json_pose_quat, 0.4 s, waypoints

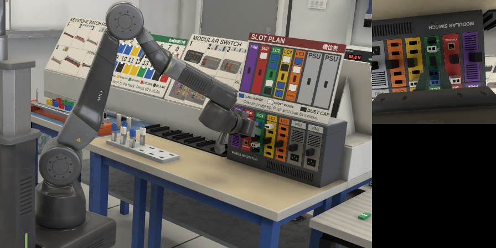R 541 -381 131, 92 -20 -33, 21 98 0, 18. Base. Camera -1107 -1046 574, 85 47 -24, 50 -86 7
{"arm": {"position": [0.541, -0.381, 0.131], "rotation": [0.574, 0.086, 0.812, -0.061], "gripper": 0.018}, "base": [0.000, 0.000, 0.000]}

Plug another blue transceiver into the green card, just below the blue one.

{"arm": {"position": [0.554, -0.383, 0.131], "gripper": 0.000}}
